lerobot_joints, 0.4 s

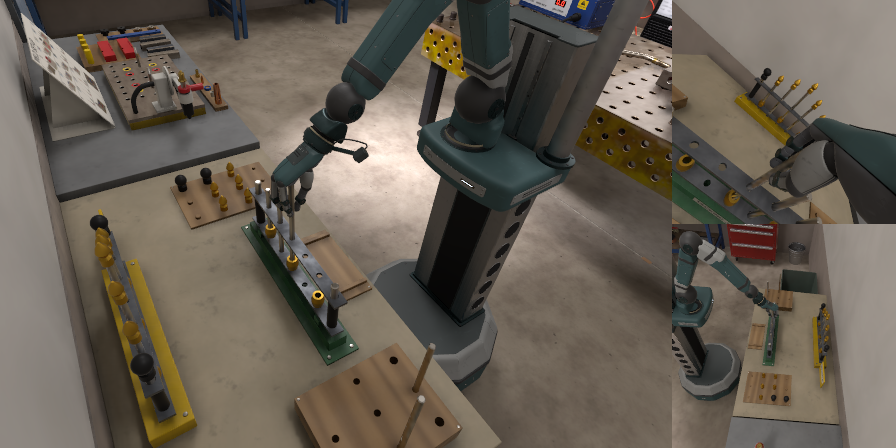R joints 3 14 125 0 1, 564 -8 242, 6 1 -100, 100 -7 6, 2, tips 14 36 125, 25 54 126, 6 52 126. Torso joints 628. Base. Camera 881 586 837, -43 -59 -69, -83 55 5
{"j1.pos": 2.7, "j2.pos": 14.5, "j3.pos": 125.4, "j4.pos": -0.2, "j5.pos": 1.4, "grip.pos": 2, "thumb_x.pos": 14.2, "thumb_y.pos": 35.7, "thumb_z.pos": 124.5, "index_x.pos": 24.6, "index_y.pos": 54.2, "index_z.pos": 126.0, "middle_x.pos": 6.0, "middle_y.pos": 51.7, "middle_z.pos": 125.7, "t1.pos": 627.7, "forward.pos": 0.0, "left.pos": 0.0, "turn_left.pos": 0.0}

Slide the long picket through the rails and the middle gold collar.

{"j1.pos": 2.6, "j2.pos": 15.2, "j3.pos": 125.2, "j4.pos": -0.5, "j5.pos": 0.8, "grip.pos": 1, "thumb_x.pos": 14.4, "thumb_y.pos": 43.1, "thumb_z.pos": 122.5, "index_x.pos": 23.4, "index_y.pos": 50.0, "index_z.pos": 124.6, "middle_x.pos": 5.8, "middle_y.pos": 48.4, "middle_z.pos": 124.1, "t1.pos": 627.7, "forward.pos": -0.1, "left.pos": 0.0, "turn_left.pos": 0.0}
